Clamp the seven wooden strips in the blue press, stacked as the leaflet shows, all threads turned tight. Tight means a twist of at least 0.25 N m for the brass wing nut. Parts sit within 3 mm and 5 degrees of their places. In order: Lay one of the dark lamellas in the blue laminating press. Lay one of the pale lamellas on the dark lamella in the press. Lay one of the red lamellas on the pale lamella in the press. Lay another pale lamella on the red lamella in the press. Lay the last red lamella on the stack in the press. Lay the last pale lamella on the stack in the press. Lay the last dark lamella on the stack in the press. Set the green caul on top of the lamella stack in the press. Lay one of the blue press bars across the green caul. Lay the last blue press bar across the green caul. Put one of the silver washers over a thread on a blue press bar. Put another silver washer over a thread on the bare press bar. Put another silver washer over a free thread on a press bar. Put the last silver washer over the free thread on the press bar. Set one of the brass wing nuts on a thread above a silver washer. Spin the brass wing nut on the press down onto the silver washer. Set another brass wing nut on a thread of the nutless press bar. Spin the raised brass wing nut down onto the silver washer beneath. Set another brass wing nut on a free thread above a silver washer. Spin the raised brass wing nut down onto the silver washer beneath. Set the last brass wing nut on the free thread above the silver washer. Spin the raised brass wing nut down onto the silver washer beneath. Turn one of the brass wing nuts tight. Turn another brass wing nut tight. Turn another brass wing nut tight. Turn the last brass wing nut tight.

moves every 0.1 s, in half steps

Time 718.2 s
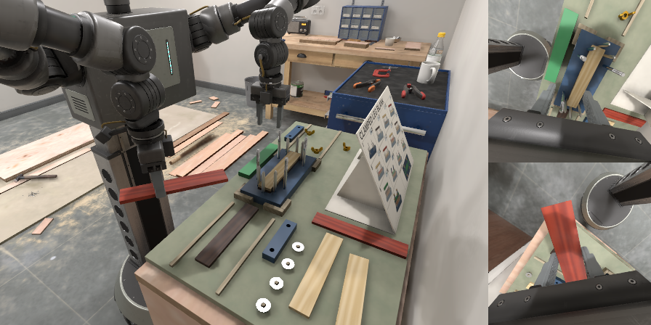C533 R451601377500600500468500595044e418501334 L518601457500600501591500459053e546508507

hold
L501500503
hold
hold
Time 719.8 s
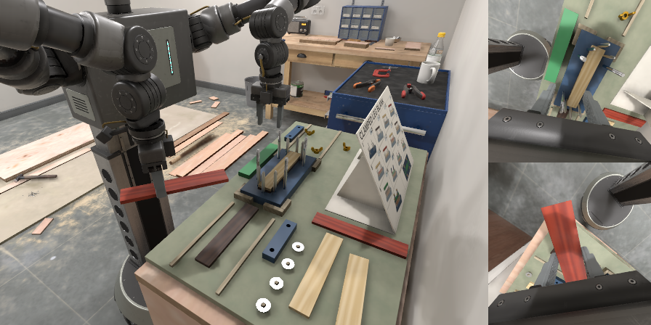C533 R451601377500600500468500595044e418501334 L518601458500600500591500459053e546508507

B500500505
B500500514
L502500501 B500500526
R503498503 L503500503 B500500536
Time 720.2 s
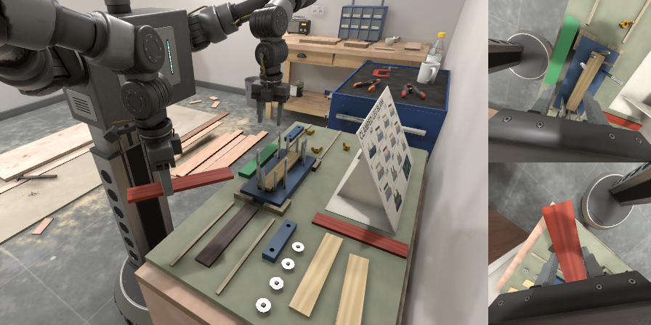C533 R455601379500600500463500593044e423501335 L519601463500600500593500463053e545508512

B500500546
B500500555
L499500502 B500500563
B500500569
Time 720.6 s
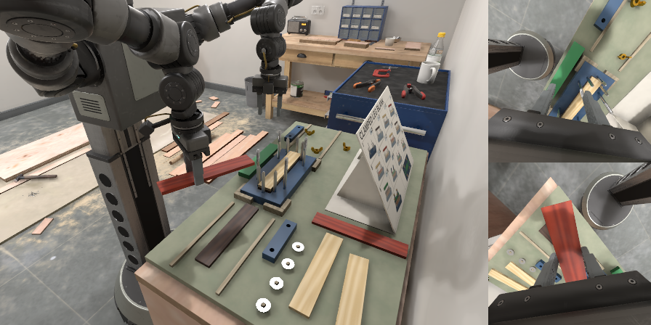C533 R471601389500600500449500586044e445501339 L520601482500600500598500479053e537508533

R499500502 B500500575
R501500503 L499500502 B500500579
B500500582
B500500583
